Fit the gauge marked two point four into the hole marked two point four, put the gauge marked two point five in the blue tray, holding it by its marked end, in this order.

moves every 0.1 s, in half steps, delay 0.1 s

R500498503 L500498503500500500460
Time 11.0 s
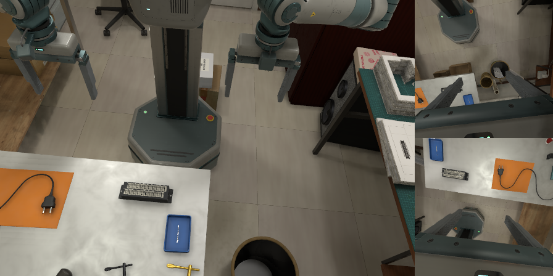C556 R421652384500600500400500508128e352606429 L542649384500600500600500492128e613605425

R489506486e500498500 L485516484500500500460
R472516459e501490502 L464542455500500500460
R455526431e502500499 L444570427500498500460
R446532417e507510492 L434582412500498500460
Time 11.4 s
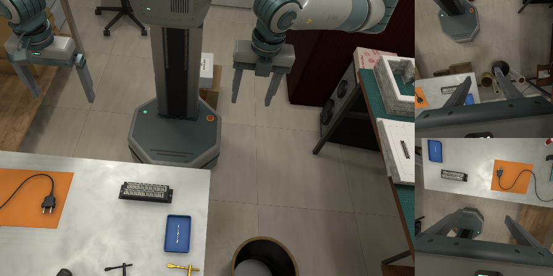C556 R419654380500600500400500508128e352605429 L539653380500600501600500492061e611605423

R444534414 L432586409497498500484
R446532417 L430584410497498500500
R457524437 L433584413
R474512464 L431584412
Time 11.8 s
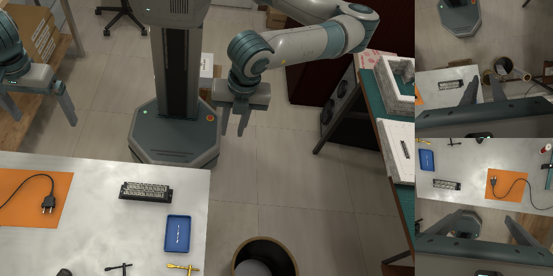C556 R410660365501600501400500508128e353607428 L527667365500600501600500494032e599611412

L433584410
L433584410
L433584410497498500500e397542452
L433584410e394542457
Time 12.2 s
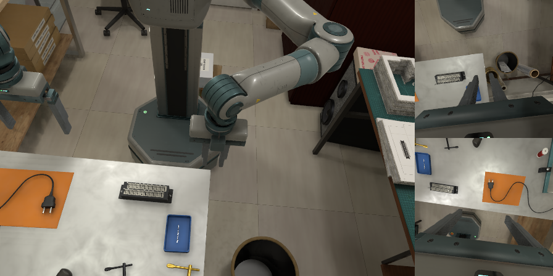C556 R407661362500600500400500508128e354609427 L516682349500600501600500494032e584619403

L433584410e386542461
L434584412496498501500
L439584418
L448584429
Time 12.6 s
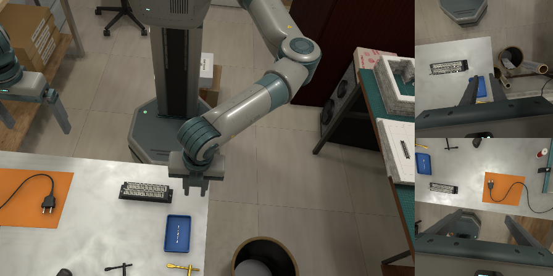C556 R407661362500600500400500508128e354609427 L504697334500600502600500495032e566626396

L460582445
L469578458
R503498503 L480564472
L487546484
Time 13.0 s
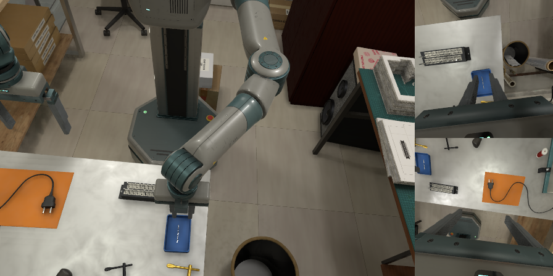C556 R407661362500600500400500508128e354609427 L497711324500600501600500495032e549634393

L495524494
L500512500
L501504502
hold
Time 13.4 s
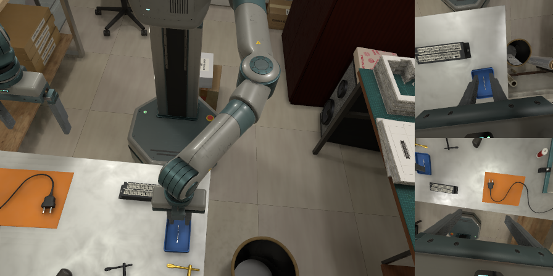C556 R407661362500600500400500508128e354609427 L496716323500600500600500495032e544638393

hold
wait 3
R504494505 L504496505
L505496506
hold
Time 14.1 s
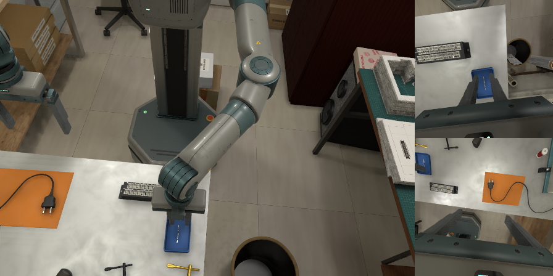C556 R407661362500600500400500508128e354609427 L496716323500600500600500495032e544639393

hold
R504498502
hold
L500500503500500500478
L498508504
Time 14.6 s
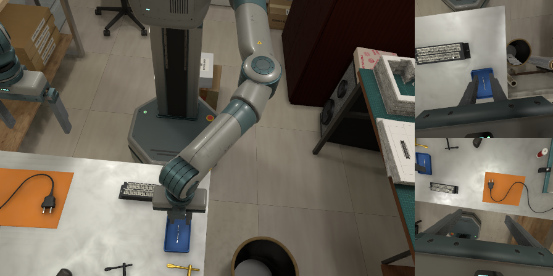C556 R408661362500600500400500508128e354608427 L496716323500600500600500495032e545638393

L497518505502498499500
L497526505
L497526505
L498520504
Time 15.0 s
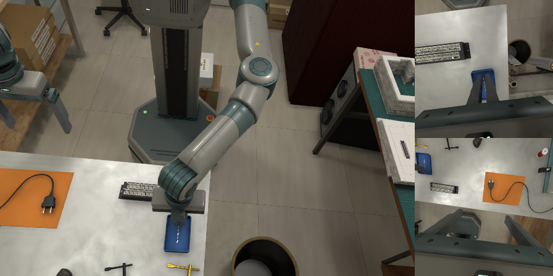C556 R408661362500600500400500508128e354609427 L495718323500600501600500496010e543640393

L501514504
L501510504
L503508503
hold
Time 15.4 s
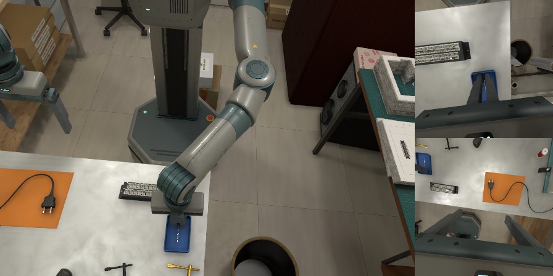C556 R408661362500600500400500508128e354609427 L495722323501600501600500496010e542642394

hold
hold
L503500503500500500497
hold
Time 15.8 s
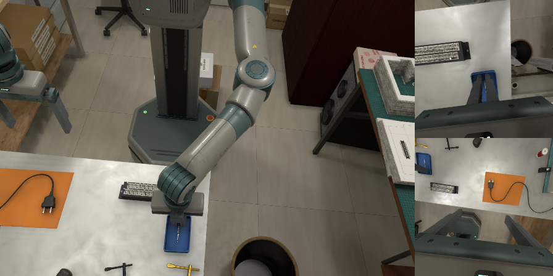C556 R408661362500600500400500508128e354609427 L495722323500600501600500496010e542642394

L503498503500500500497
hold
hold
hold
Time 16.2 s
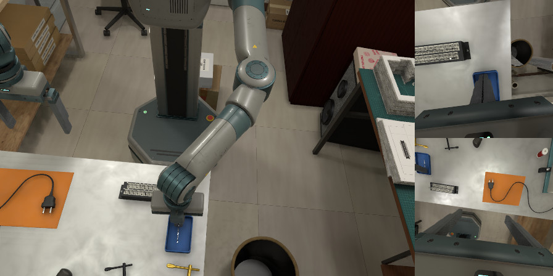C556 R408661362500600500400500508128e354609427 L495722323500600501600500496001e542642394

hold
L501482504501498502507
L498468504501496504500e495482497
L490454510506488511500
L484452515511482517500
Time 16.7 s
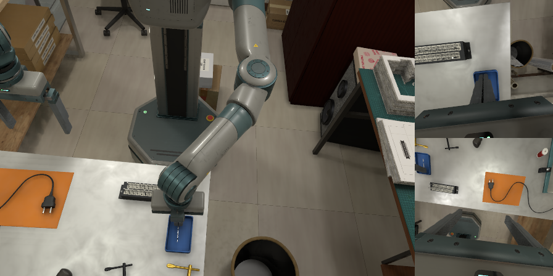C556 R408661362500600500400500508128e354609427 L495719323499600501600501498001e543641393

L477454519517474525500
L474454519518472529500
L472456520519470531507
L472456520519470531500
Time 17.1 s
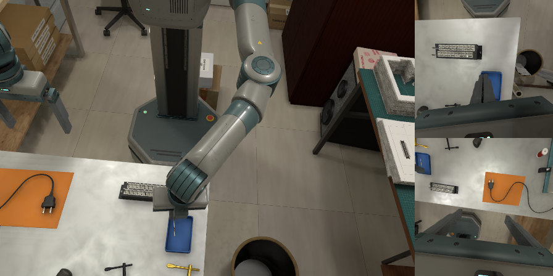C556 R408661362500600500400500508128e354608427 L491712326485598509598514513001e544639393

L474454519521468532500
L474454519521468532500
L474458519521468532500
L474464519519470531500
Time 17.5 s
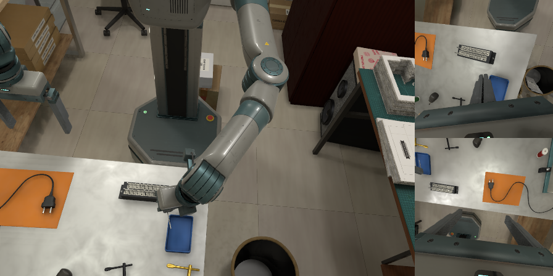C556 R408661362500600500400500508128e354609427 L486704328465592516590528533001e549639394

L474472519518470532500
L474478519518470532500
L475484517521470532500e538532513
L475484517521470532500e537534514
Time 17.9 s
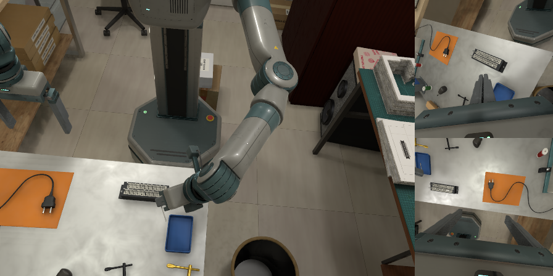C556 R408661362500600500400500508128e354609427 L481700331446583517576538552001e556643395

L475484517521470532500
L477484516519468531500
L477486516519468531500
L479486515518468532500
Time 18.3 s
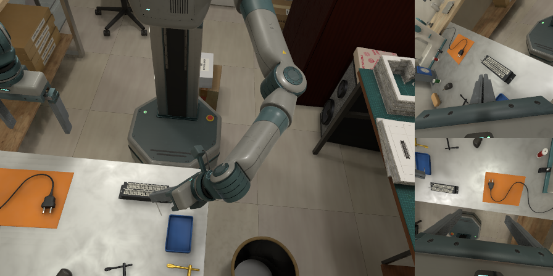C556 R408661362500600500400500508128e354608427 L477698333430570515558543569001e564649398

L480486516519470533500
L481486515519470533500
L483486514521470532500
R500498503 L483488514519468531500
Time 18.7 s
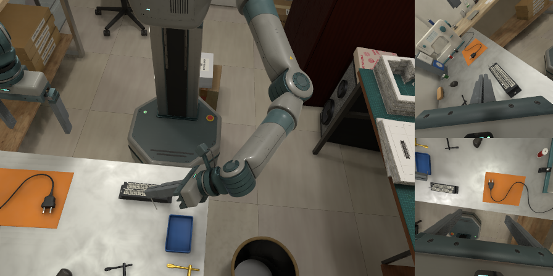C556 R408661362500600500400500508128e354609427 L473695336415552507533542584001e575661404

L484488515519468531500
L486488514518468532500
L487490513519470533500
L489490512519470533500
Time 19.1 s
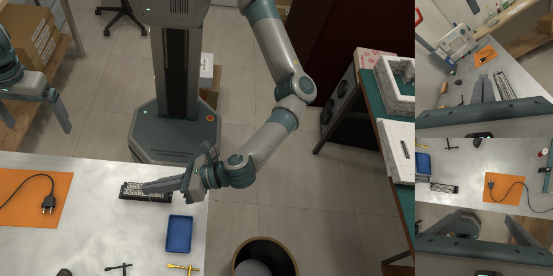C556 R408661362500600500400500508128e354609427 L470694337408538497512537592001e581668409

L488492514521470532500e525552541
L490492516519468531500
L490492516519468531500
L491492515518470532500
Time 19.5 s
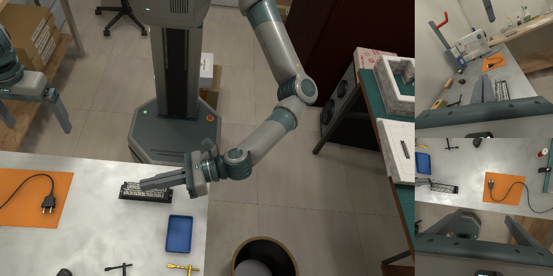C556 R408661362500600500400500508128e354609427 L468693339404522483489526596001e586676416

L491494515518470532500
L491496515518470532500
L494500515518470529500
L496502514517472527500
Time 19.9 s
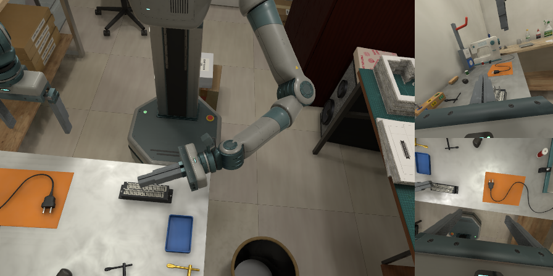C556 R408661362500600500400500508128e354609427 L467693341406508468469511594001e589685424

L498514510514480520500
L496526508507488512500
L498536504
L500536503
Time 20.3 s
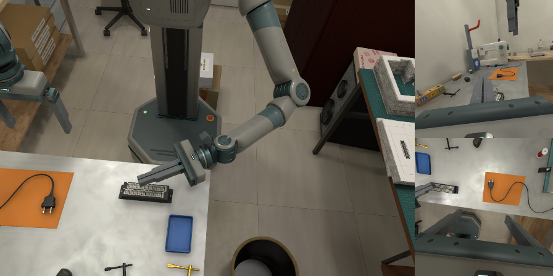C556 R408661362500600500400500508128e354609427 L466696343409501458458500591001e589693430

L500530503
L500518503
L500508503
hold
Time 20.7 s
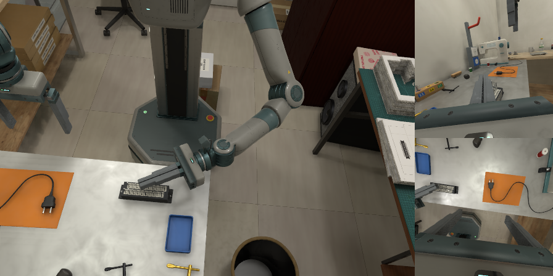C556 R408661362500600500400500508128e354609427 L466701343410500457457500590001e586698434

L501500502
hold
hold
L500498503
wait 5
L498498501
hold
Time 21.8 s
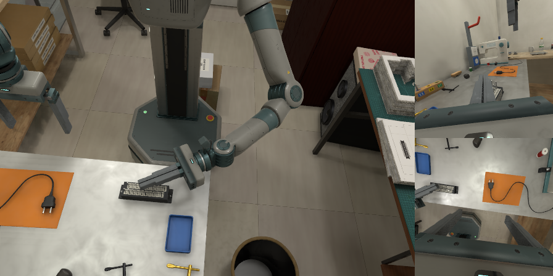C556 R408661362500600500400500508128e354609427 L466701343410500457457500590001e586699434

hold
L501498502
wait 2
L501500502
hold
L501502502
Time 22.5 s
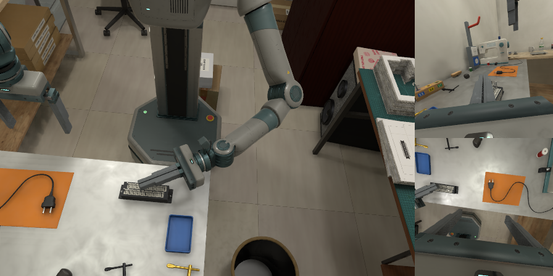C556 R408661362500600500400500508128e354609427 L466701343410500457457500590001e586699434

L501504502
L501506502
hold
L500502503
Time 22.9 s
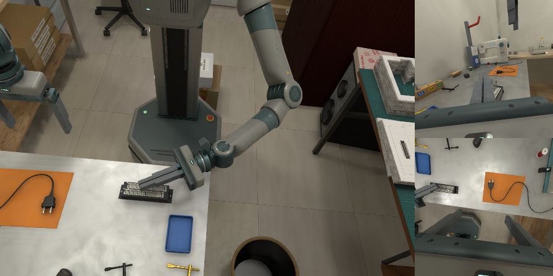C556 R408661362500600500400500508128e354609427 L466702343410500457457500590001e585700434

hold
hold
hold
L500504500
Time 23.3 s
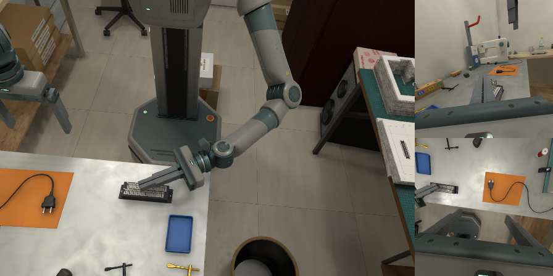C556 R408661362500600500400500508128e354609427 L466703343410500457457500590001e585700435

L498508501
L498510501502502493500
L497506503504506486500
L496502501507510474500
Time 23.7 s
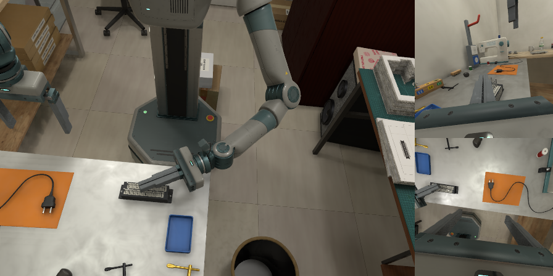C556 R408661362500600500400500508128e354609427 L466704343410501457457500590001e584700435

L497502503511514466500
L498502501511514460500
L498500501511516460500
L497500503511514460500e497344417
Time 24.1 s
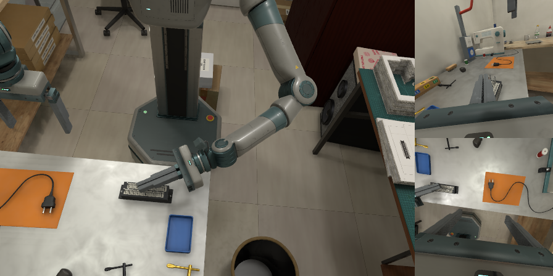C556 R408661362500600500400500508128e354609427 L465705342409519464464502593002e591681422

L498500501512514457500
L500500503512514457500
L500500503512514457500
L500500503511514460500
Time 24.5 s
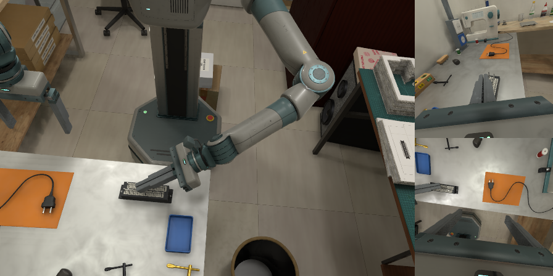C556 R408661362500600500400500508128e354608427 L465705342414544474473503596002e590654409

L498500501512514457500
L498500501513514459500
L498500501511514460500
L501500502509512467500
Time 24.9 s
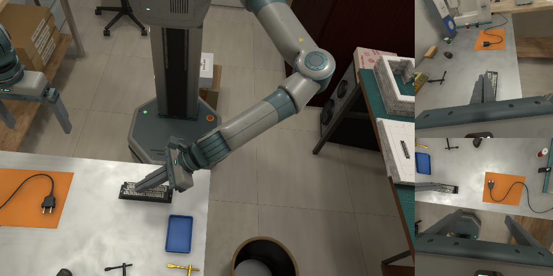C556 R408661362500600500400500508128e354608427 L464706342425564485481502598001e581638401

L503502503506508475500
L503506503
L503508503
L500510503
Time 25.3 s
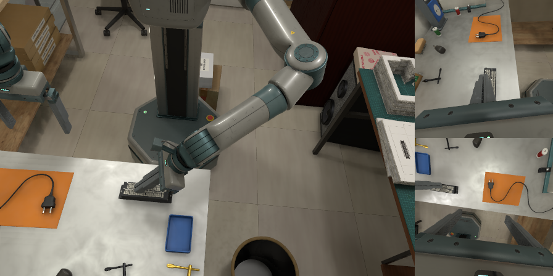C556 R408661362500600500400500508128e354608427 L464706342436576492487500599001e573631398

L501508502
hold
hold
L501500502500500500510
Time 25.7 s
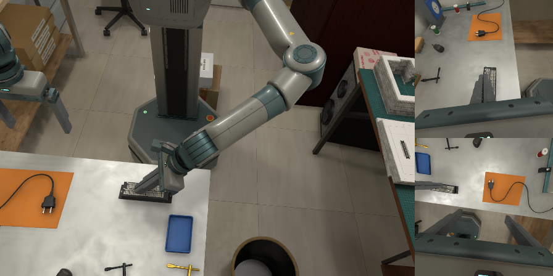C556 R408661362500600500400500508128e354608427 L464708342436577492487500599001e573632398

L500498503500500500508
L500498503
hold
hold
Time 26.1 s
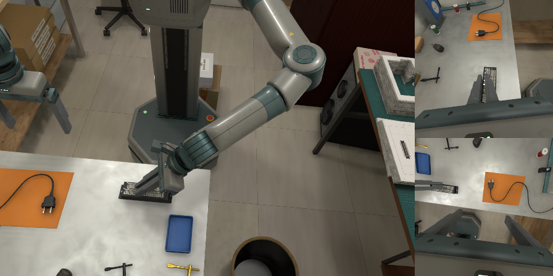C556 R408661362500600500400500508128e354608427 L464708342436577492487500599009e573632398

hold
hold
L500490503498500501500
L497484503498500504500
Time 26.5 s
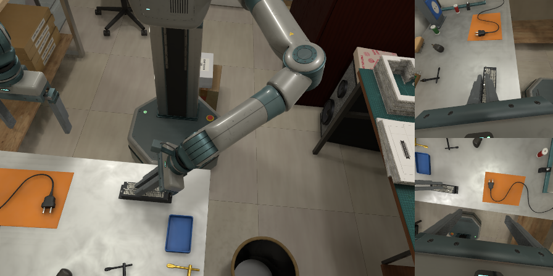C556 R408661362500600500400500508128e354608427 L464708342436577492487500599009e573632398

L488482504498500510500
L484488505498500514500
L484500505498500514500
L490508503
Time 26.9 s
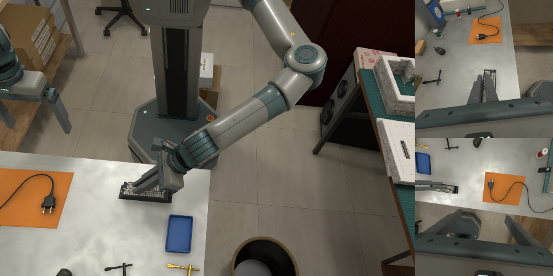C556 R408661362500600500400500508128e354608427 L463706343433574491487500599009e574633398

L494510502499500506500
hold
L500502503
hold
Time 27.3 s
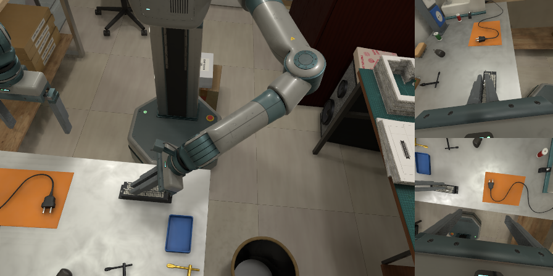C556 R408661362500600500400500508128e354608427 L461708343430571491487500599009e574637399

hold
L503498503500500500497
hold
L501498504500500500497
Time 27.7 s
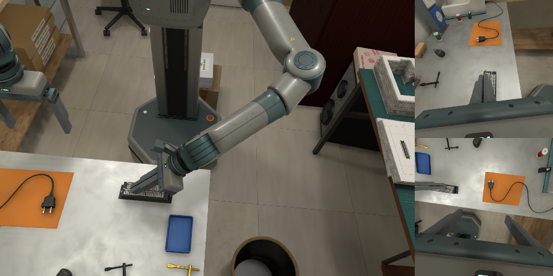C556 R408661362500600500400500508128e354608427 L461708343430571491487500599002e574637399

L500498503
hold
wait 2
Le501532504
Le505554509
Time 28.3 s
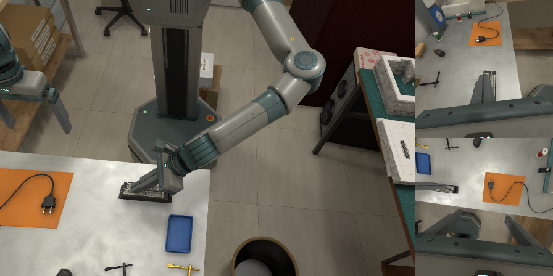C556 R408661362500600500400500508128e354608427 L461708343430571491487500599001e574637399

Le504570512
Le500576513
Le496578514
Le493580516
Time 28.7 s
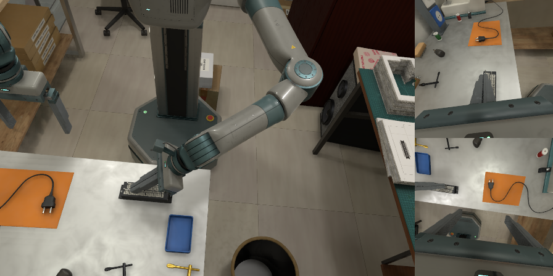C556 R408661362500600500400500508128e354609427 L461708343430571491488500599001e575646400

Le487576516
Le483576517
Le480572516
Le475574517
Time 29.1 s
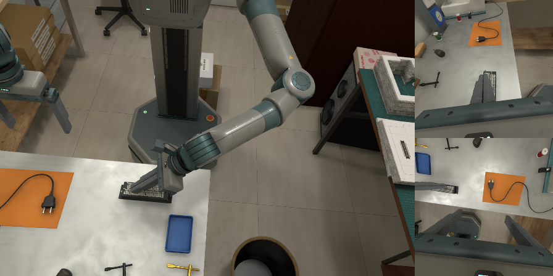C556 R408661362500600500400500508128e354608427 L461708343430571491488500599001e575658403

Le469574519
Le465574520
Le459570520
Le455568521
